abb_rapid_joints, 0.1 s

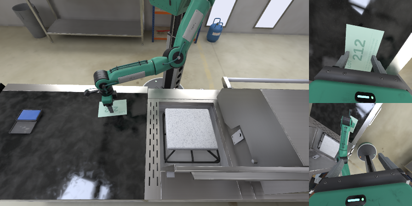R joints 129 2 -99 70 -51 97 -112, 543 91 1520, 0 0 -100, 0 -100 0, 110. L joints 47 12 -43 54 37 -88 -13, 715 178 929, 0 1 -100, -61 -79 -1, 70. Torso joints 865. Camera 886 671 1623, -43 -39 -82, -71 71 3
T_ROB_R: MoveAbsJ [129.0,1.9,-98.8,70.5,-51.1,96.6,-112.2], vmax, fine, tool0;
T_ROB_R: g_MoveTo 110.0;
T_ROB_L: MoveAbsJ [47.1,12.0,-42.9,54.3,36.5,-88.1,-12.5], vmax, fine, tool0;
T_ROB_L: g_MoveTo 69.9;
Set_torso [865.3];

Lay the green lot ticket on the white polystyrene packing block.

T_ROB_L: MoveAbsJ [47.2,11.9,-42.9,54.0,36.5,-87.8,-12.6], vmax, fine, tool0;
